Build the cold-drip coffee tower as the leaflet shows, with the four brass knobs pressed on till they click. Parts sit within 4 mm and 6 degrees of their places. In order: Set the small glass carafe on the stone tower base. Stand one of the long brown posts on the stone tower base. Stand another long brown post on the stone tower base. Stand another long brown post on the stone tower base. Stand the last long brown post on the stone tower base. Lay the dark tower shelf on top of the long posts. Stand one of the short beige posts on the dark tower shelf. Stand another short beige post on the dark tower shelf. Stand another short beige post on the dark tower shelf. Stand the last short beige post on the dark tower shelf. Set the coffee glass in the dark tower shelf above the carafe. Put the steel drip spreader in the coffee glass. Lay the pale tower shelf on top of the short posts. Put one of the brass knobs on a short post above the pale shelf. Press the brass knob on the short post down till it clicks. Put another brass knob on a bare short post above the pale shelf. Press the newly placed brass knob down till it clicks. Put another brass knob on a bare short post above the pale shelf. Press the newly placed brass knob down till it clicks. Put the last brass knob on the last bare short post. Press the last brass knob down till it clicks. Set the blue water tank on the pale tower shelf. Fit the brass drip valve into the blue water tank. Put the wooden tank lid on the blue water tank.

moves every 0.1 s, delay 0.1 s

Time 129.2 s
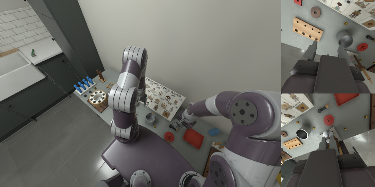C555 R564662299500600500562500422013e560544267 L498683352500600501592500460070e493559332 E539554

hold
hold
hold
hold
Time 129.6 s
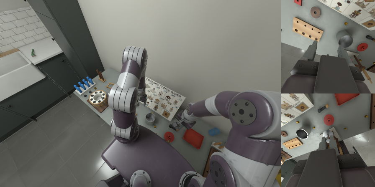C555 R563662299500600500562500421013e560544268 L498683352500600501592500460070e493559332 E539554

R501499498
hold
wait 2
B498502497
B494506487
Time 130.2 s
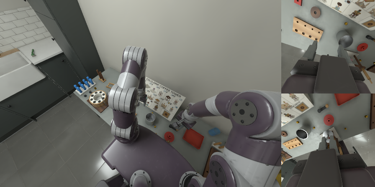C555 R563662299500600500562500421013e560544268 L498683352500600501592500460070e493559332 E539554

B487514472
B481521457
B475528445
B471533436
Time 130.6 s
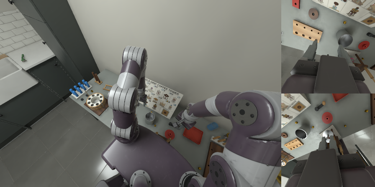C555 R563663298499600500562500421013e560544268 L497683351500600501592501460070e492559332 E539554

B468537428
B468539424
B468540424
B468538427
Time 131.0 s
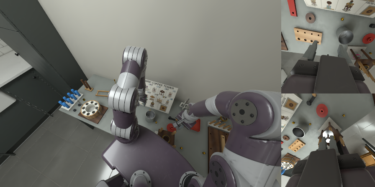C555 R564662299500600500562500421013e562544270 L498683352500600501592500460070e494559333 E539554

R500500500 B470535433
B474530441
B480524453
B485516467
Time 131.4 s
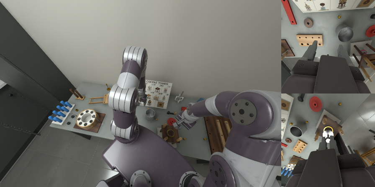C555 R564662299500600500562500421013e562545269 L499683352500600501592500460070e494559333 E539554

B492509482
hold
hold
hold
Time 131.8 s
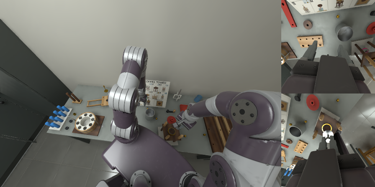C555 R564662299500600500562500421013e561544268 L499683352500600501592500460070e494559332 E539554

hold
hold
hold
hold
